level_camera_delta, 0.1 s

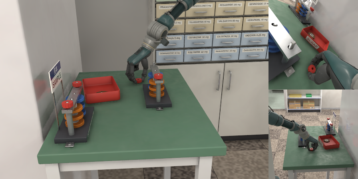R 6 389 1095, 2 100 0, -92 2 -38, 21, tips 15 28 124, 23 65 125, 6 64 125, -10 40 60, -21 40 54. Camera 406, -1 37 93, 100 3 0

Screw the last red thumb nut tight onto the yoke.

R501469497500492500485t502518495i498490497m500490496r500501498l500500498
